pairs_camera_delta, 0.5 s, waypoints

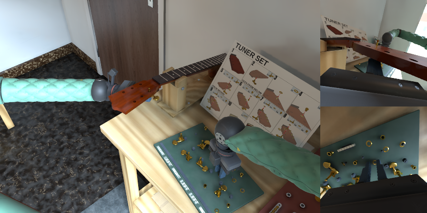R 202 218 1009, 1 70 71, 40 65 -65, 17. L -46 -31 1080, 90 16 -40, -40 66 -64, 0. Base. Camera 1719, -1 -70 -71

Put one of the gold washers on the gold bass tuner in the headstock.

R: position x=+0 y=+7 z=+4 rotation rx=+0.1 ry=+0.0 rz=+0.0 | L: position x=+0 y=-3 z=-3 rotation rx=-0.3 ry=+0.5 rz=-0.5 | base forward=+0 left=+0 turn_left=+0.0
